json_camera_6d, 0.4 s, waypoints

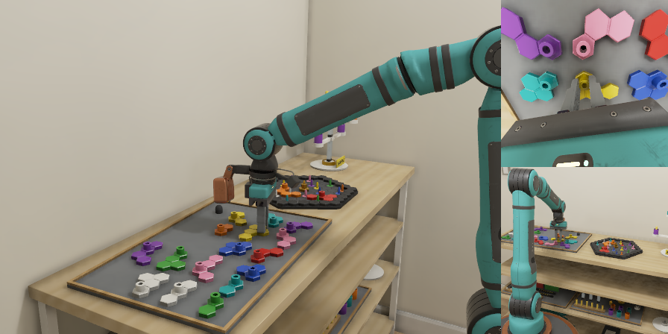R 32 153 1267, 0 97 26, -25 25 -93, 18. Camera 511, 0 -97 -26
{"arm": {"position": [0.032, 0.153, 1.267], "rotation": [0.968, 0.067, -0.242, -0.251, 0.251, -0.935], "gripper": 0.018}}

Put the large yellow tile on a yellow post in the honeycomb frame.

{"arm": {"position": [0.032, 0.131, 1.262], "rotation": [0.968, 0.069, -0.242, -0.252, 0.251, -0.935], "gripper": 0.000}}
